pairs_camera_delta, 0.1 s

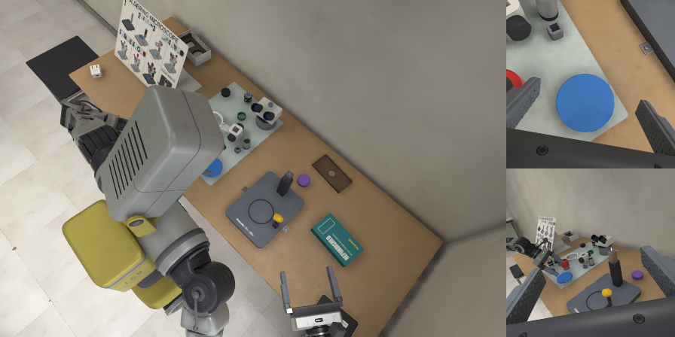R 135 265 784, -13 -87 48, 99 -8 12, 110. L -173 -37 1205, 56 31 77, 8 90 -42, 110. Base. Camera 1170, 7 -43 -90

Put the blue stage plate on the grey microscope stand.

R: position x=+0 y=+0 z=+0 | L: position x=+0 y=+1 z=+0 rotation rx=+0.1 ry=-0.2 rz=+0.2 | base forward=+0 left=+0 turn_left=+0.0
